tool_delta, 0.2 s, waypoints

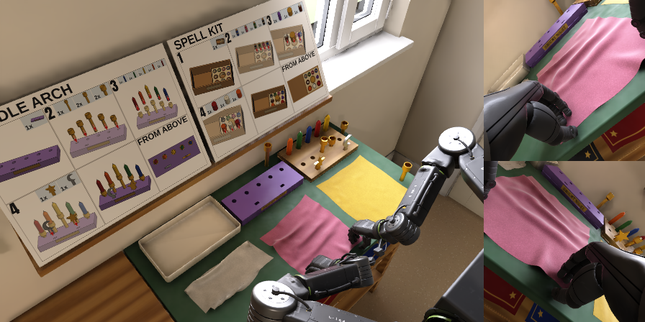R 362 1079 682, 0 100 0, -65 0 76, 15, tips 13 25 104, 17 53 105, 4 52 105, -11 54 102, -23 55 92. L 235 1078 571, 0 100 0, 65 0 -76, 11, tips 13 -26 105, 18 -54 105, 4 -46 104, -11 -53 102, -23 -55 92. Base. Camera 1091, 0 72 70, 100 0 0

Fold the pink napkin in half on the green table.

R500500501500500500499t500500500i501501500m500500500r500500500 L500500502499500500503t500500500i500501500m500494501r500500500l500500500 B500500500
